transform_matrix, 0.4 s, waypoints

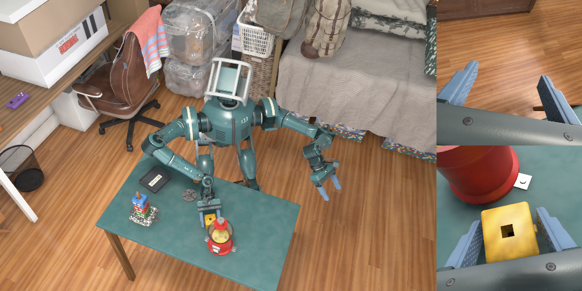R 540 -183 24, 69 -1 -72, -1 -100 1, 68. L 600 346 243, 60 38 -70, 54 -84 1, 78. Base. Camera 1367 -300 1553, -64 12 -76, 17 98 0
right matrix: 0.722 -0.011 0.692 0.540 -0.004 -1.000 -0.012 -0.183 0.692 0.006 -0.722 0.024; gripper: 0.068
left matrix: 0.582 0.544 0.604 0.600 0.385 -0.839 0.384 0.346 0.716 0.010 -0.698 0.243; gripper: 0.078
base: 0.000 0.000 0.000

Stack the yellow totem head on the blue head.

right matrix: 0.722 -0.002 0.692 0.540 0.003 -1.000 -0.006 -0.184 0.692 0.006 -0.722 0.023; gripper: 0.045
